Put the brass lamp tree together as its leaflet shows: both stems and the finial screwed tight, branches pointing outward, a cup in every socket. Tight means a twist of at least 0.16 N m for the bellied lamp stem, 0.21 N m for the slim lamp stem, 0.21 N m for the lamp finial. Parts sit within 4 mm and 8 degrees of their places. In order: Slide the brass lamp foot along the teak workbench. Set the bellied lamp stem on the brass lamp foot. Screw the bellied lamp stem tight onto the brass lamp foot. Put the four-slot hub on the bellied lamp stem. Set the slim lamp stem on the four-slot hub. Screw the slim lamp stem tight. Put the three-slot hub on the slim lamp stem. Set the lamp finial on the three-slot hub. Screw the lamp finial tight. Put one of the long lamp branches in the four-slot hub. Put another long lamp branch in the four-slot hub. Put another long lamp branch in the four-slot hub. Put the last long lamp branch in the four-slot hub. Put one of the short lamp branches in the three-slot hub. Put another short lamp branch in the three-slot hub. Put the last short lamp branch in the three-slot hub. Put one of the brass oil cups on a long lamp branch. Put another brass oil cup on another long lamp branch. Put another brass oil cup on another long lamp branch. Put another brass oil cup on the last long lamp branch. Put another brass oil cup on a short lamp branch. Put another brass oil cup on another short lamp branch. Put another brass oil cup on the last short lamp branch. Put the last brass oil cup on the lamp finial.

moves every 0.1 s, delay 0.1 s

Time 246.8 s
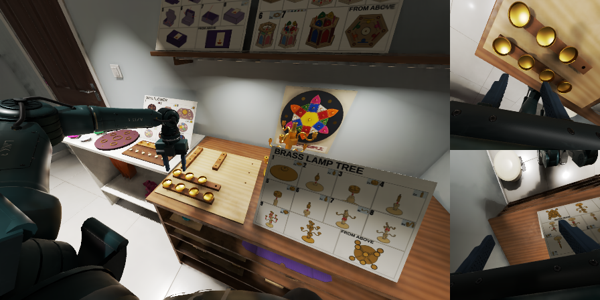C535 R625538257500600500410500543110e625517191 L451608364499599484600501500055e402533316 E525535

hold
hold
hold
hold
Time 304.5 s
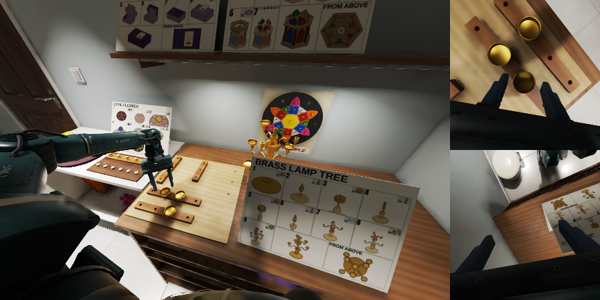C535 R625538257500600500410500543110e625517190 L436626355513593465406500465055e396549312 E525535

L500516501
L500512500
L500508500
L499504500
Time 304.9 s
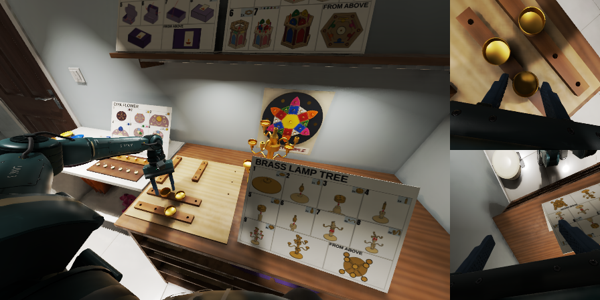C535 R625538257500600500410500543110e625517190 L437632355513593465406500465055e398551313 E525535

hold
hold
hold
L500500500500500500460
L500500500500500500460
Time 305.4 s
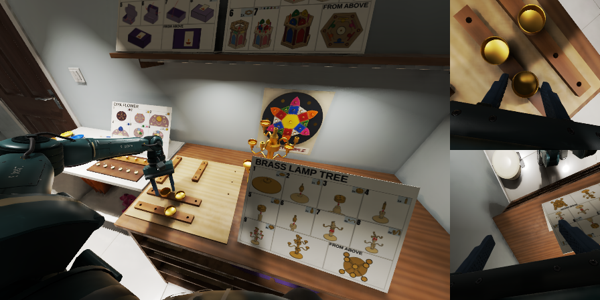C535 R625538257500600500410500543110e625517190 L436633355513593465406500465055e398551313 E525535

L500500500500500500460
L500500500500500500460
L500500500500500500490
L500500500500500500490
L500498500500500500490
L500494500
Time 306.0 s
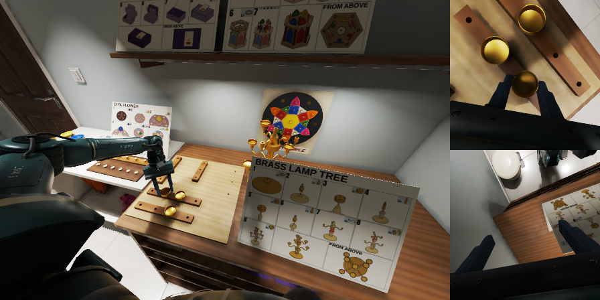C535 R625538257500600500410500543110e625517190 L436633355513593465406500465042e398551313 E525535

L500488500
L500482499
L501473497
L503463494
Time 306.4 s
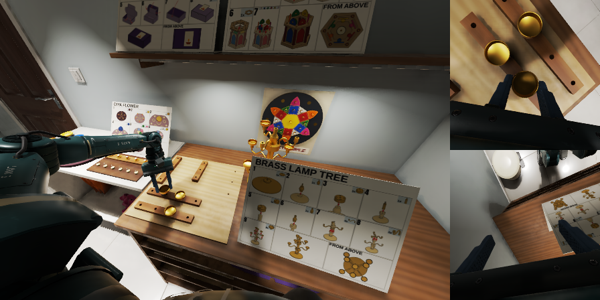C535 R625538257500600500410500543110e625517190 L436627355513593465406500465042e397550312 E525535

L504453491
L506445487
L506440485
L506438484
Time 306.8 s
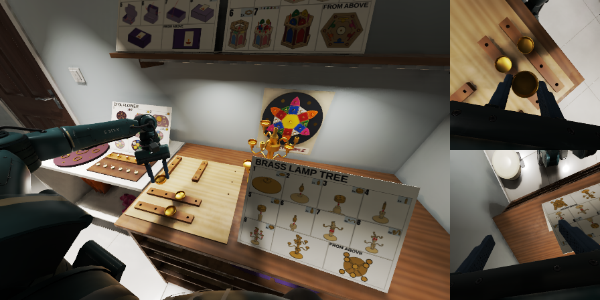C535 R625538257500600500410500543110e625517190 L439607351513593466407500464042e392545308 E525535

L506438485
L507438485
L507445486e501489500
L506456489499500501500
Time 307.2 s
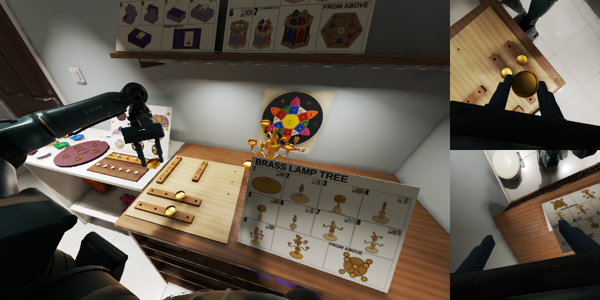C535 R625538257500600500410500543110e625517190 L441581345513593466407500464042e389542304 E525535

L506465492
L506469493499499500500e504491503
L515469495501495501500e506486505
L526470498502490502500
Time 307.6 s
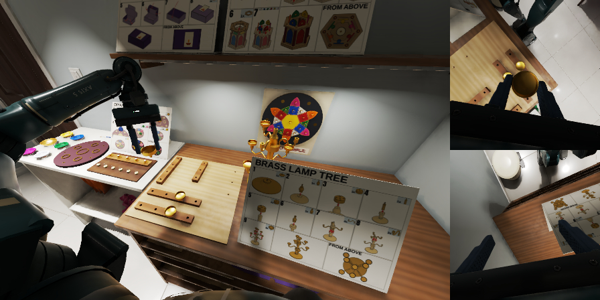C535 R625538257500600500410500543110e625517189 L445564342513593466408499461042e391536306 E525535

L541479503503484504500
L552491509503479505500
L559500513504475504500
L562503515504473503500e530485522
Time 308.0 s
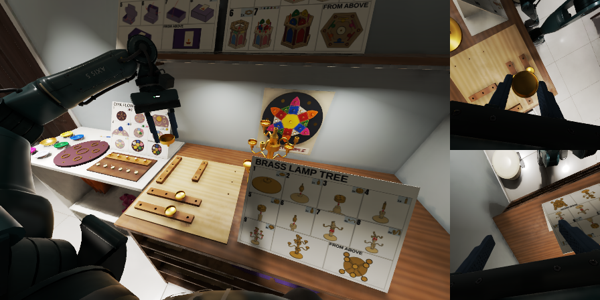C535 R625538257500600500410500543110e625517190 L462559344514595473419496441042e398532312 E525535

L564504516504472503500e535482522
L564504516504472502500
L564505516505471501500
L564505516504471500500
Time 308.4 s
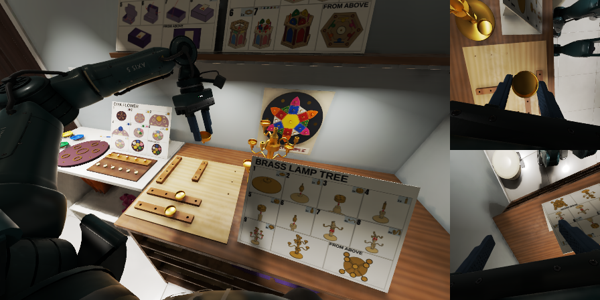C535 R625538257500600500410500543110e625517190 L489560350518597486449497414042e412525322 E525535

L564504516504471499500
L564504516504472498500
L564504516504472497500
L563504516503472497500e552490506
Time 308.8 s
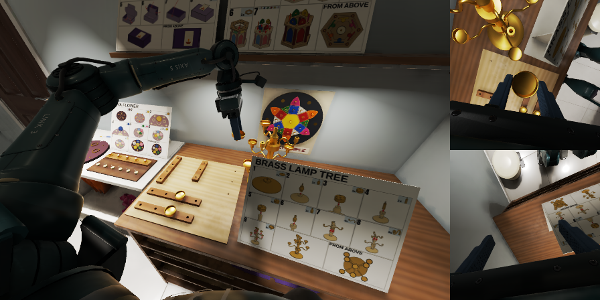C535 R625538257500600500410500543110e625517190 L519562357522598501493502400042e437519329 E525535

L564504516503471496500e555491502
L564504517503471494500e558495500
L565504517503472493500e559499496
L563504517502473493500
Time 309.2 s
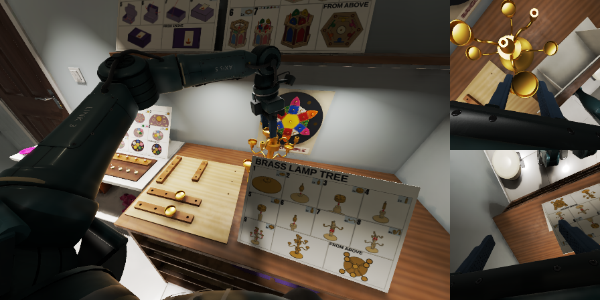C535 R625538257500600500410500543110e625517190 L545564363525596513533504406042e461517329 E525535

L552503514502477494500
L540502510502483494500
L522501507502490496500
L508501504
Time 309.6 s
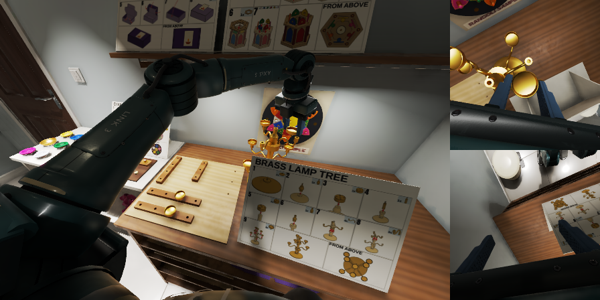C535 R625538257500600500410500543110e625517190 L562565367527594522555503417042e476518325 E525535

hold
hold
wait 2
L504501503
L509501507
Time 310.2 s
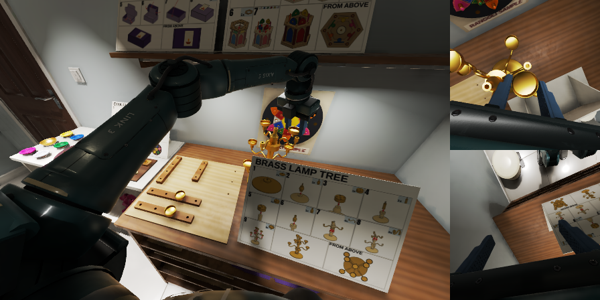C535 R625538257500600500410500543110e625517190 L563565367528593523557503418042e479519325 E525535

L514503509
L515504509
L513504507500500500500
L508503504
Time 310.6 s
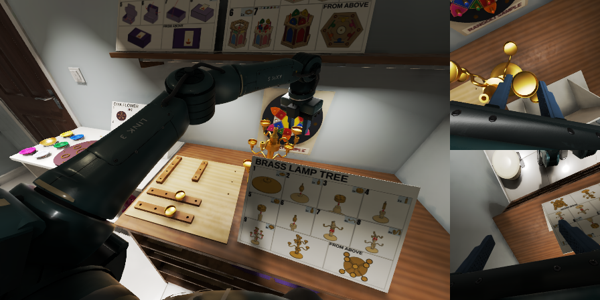C535 R625538257500600500410500543110e625517190 L568566371527594522557503418042e489523321 E525535

L503503502
L500503502
L500503501
L500504500
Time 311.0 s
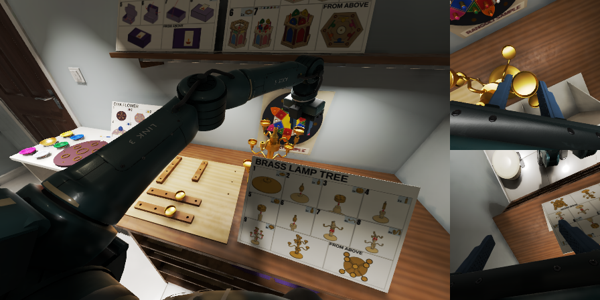C535 R625538257500600500410500543110e625517190 L569567372527594522557503418042e491524320 E525535

L500505500
L500505500
L500503500
hold
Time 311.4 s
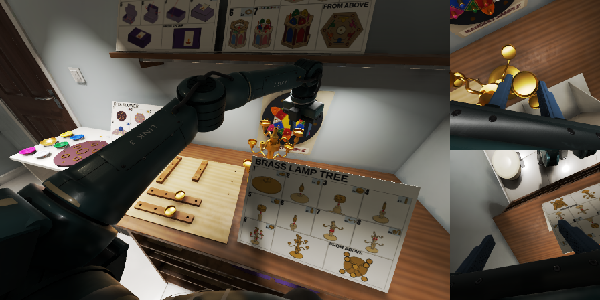C535 R625538257500600500410500543110e625517190 L570569372528593522557503418042e490524321 E525535

hold
L500502500
L501504500
L501505500
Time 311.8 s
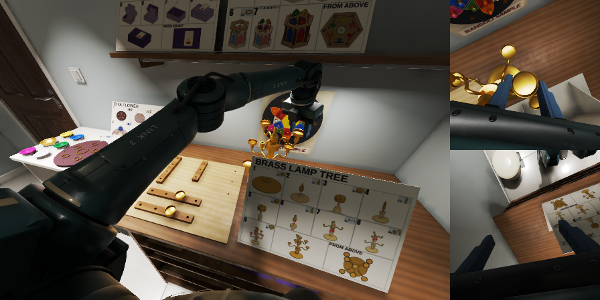C535 R625538257500600500410500543110e625517190 L570570372528594522557503418042e490525321 E525535

L501503500500500500513
hold
hold
hold
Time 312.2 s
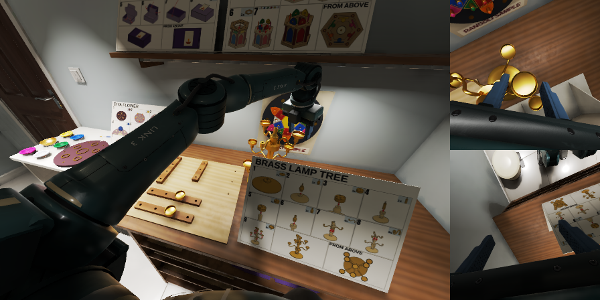C535 R625538257500600500410500543110e625517190 L570571372527594522557503418055e490525321 E525535

hold
hold
L494497497
L488494492
L481489488
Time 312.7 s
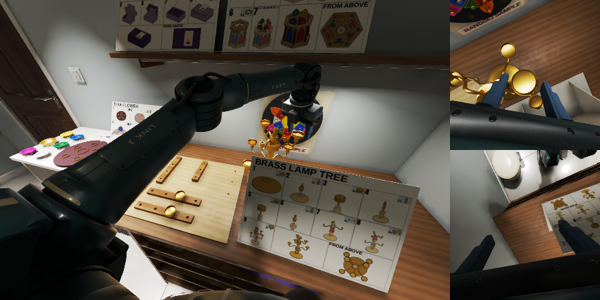C535 R625538257500600500410500543110e625517190 L568570371527594522557503418055e489525322 E525535

L475487485500500501500
L465487485499500502500
L456488486497499502500
L446489488496499503500
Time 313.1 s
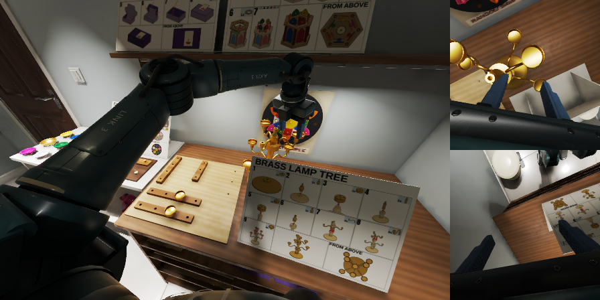C535 R625538257500600500410500543110e625517190 L556565365526594522557504418055e474518326 E525535

L439491490495499504500
L436492491495499505500
L435492491495499506500e447492496
L435494491495499506500
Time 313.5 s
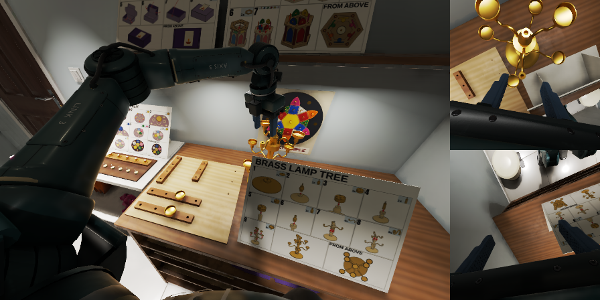C535 R625538257500600500410500543110e625517190 L531561361521596517558502419055e451514329 E525535

L436498491495498505500
L441510492495498505500
L446522494496499505500
L452536495496499504500
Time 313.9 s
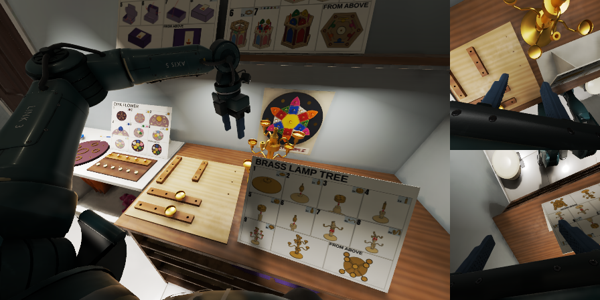C535 R625538257500600500410500543110e625517190 L506563358514598512560501420055e430514326 E525535

L456545495496499504500
L458550495497499504500e469521491
L459550495497499503500e470520489
L460550495497499503500
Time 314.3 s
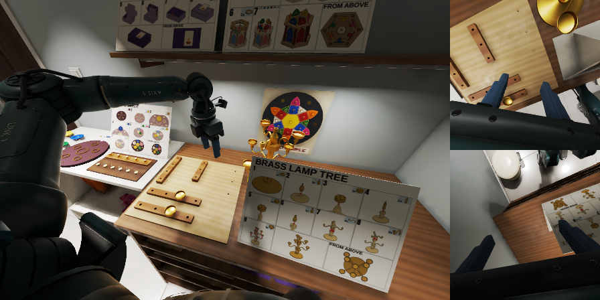C535 R625538257500600500410500543110e625517190 L485584355509599507561500421055e412525321 E525535

L459551495497500503500
L459551495497499503500
L459551495498499503500
L459551494498499503500
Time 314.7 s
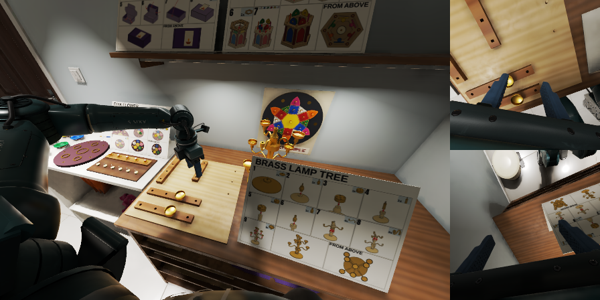C535 R625538257500600500410500543110e625517190 L470603353505600503562500421055e403533317 E525535

L461549495498499503500
L468539496498499503500
L477529497e494505494
L488515499499500501500
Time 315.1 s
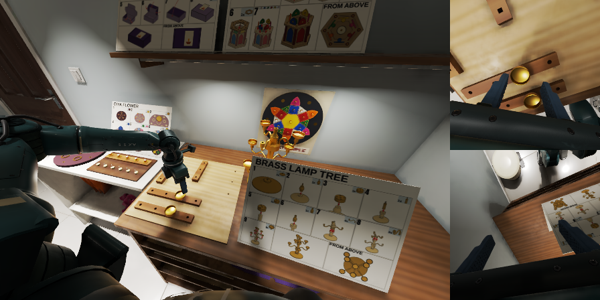C535 R625538257500600500410500543110e625517190 L455621351501600500563500422055e396540312 E525535

L496504500
hold
hold
L500503500
L500506500
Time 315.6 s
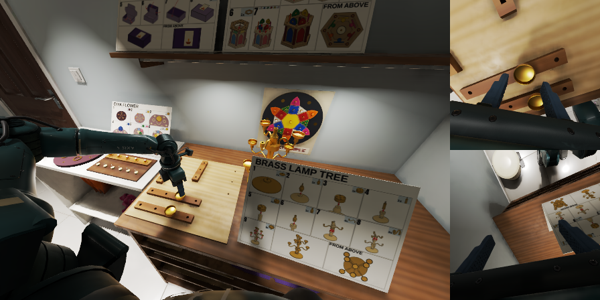C535 R625538257500600500410500543110e625517190 L453624351500600500562500422055e396540312 E525535

L500511500
L500514501
L500516500
L501515500500500501500e503507504
